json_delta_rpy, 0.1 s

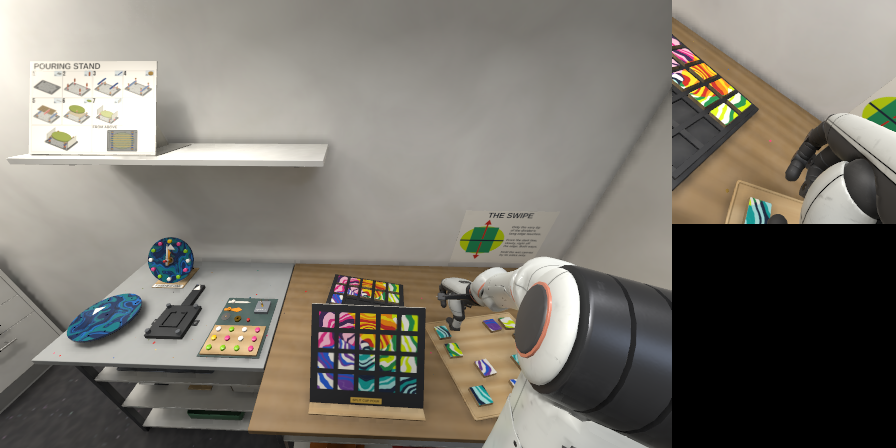R 553 -208 136, -1 -1 -100, 100 -10 -1, 27, tips 23 33 155, 23 100 157, 9 62 105, -14 57 94, -30 55 85. Base. Camera 32 158 792, 87 2 -50, 3 -100 0

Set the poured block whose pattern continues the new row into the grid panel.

{"arm": {"position": {"x": -10.5, "y": -12.8, "z": -7.1}, "rotation": {"roll": 0.0, "pitch": -0.2, "yaw": 2.1}, "grip": 0.19}}
